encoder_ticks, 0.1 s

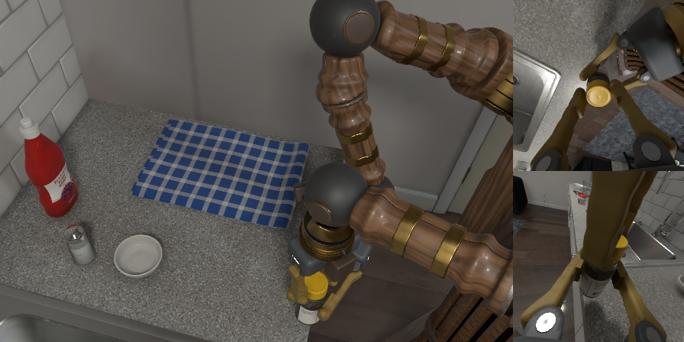R joints 121 21 10 136 149 -78 -26, 467 -152 94, 87 43 -24, 45 -89 1, 38. L joints 108 -17 75 54 -65 -83 160, 464 -153 145, 0 -1 -100, -100 -3 0, 38. Torso joints 438. Camera 723 97 789, -34 -56 -76, -86 50 2
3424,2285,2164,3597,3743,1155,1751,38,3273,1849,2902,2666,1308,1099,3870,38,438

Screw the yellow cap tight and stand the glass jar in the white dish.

3425,2285,2164,3597,3744,1155,1752,28,3273,1849,2902,2668,1309,1100,3872,0,438
